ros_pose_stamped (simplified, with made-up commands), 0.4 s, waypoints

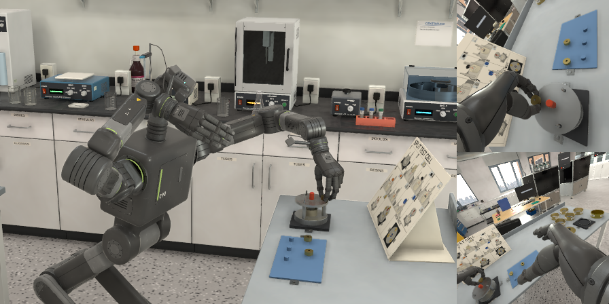R 369 -139 372, 52 63 -58, 82 -56 13, 96, tips 15 -12 123, 21 106 124, 4 106 125, -13 107 122, -28 104 102. L 548 234 100, 0 0 -100, -84 54 0, 19, tips 14 -29 125, 24 -63 127, 6 -63 126, -10 -40 66, -21 -39 60. Base. Camera 1180 -1576 819, -46 84 -29, 88 48 1
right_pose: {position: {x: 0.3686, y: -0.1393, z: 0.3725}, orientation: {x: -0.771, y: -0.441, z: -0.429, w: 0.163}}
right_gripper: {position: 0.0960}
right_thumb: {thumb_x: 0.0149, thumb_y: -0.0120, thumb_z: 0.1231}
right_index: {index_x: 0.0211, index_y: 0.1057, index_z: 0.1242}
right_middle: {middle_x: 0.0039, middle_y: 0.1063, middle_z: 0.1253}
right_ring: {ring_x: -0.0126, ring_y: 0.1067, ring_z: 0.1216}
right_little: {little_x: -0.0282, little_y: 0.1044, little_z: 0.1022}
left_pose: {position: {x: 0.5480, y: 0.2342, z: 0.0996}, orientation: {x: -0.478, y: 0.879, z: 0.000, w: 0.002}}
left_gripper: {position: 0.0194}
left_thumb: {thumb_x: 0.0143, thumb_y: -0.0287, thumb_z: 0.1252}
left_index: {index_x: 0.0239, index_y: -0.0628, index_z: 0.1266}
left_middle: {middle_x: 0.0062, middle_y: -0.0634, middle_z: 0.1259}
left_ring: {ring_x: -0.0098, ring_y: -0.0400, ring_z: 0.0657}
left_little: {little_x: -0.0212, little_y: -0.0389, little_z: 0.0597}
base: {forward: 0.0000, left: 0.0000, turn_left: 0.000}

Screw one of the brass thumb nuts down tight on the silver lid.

right_pose: {position: {x: 0.3693, y: -0.1394, z: 0.3724}, orientation: {x: -0.771, y: -0.440, z: -0.429, w: 0.164}}
left_pose: {position: {x: 0.5476, y: 0.2351, z: 0.0974}, orientation: {x: -0.495, y: 0.869, z: 0.000, w: 0.001}}
left_gripper: {position: 0.0013}
left_thumb: {thumb_x: 0.0181, thumb_y: -0.0593, thumb_z: 0.1126}
left_index: {index_x: 0.0209, index_y: -0.0459, index_z: 0.1199}
left_middle: {middle_x: 0.0052, middle_y: -0.0503, middle_z: 0.1195}
left_ring: {ring_x: -0.0098, ring_y: -0.0401, ring_z: 0.0628}
left_little: {little_x: -0.0202, little_y: -0.0389, little_z: 0.0568}
base: {forward: -0.0001, left: -0.0001, turn_left: 0.000}
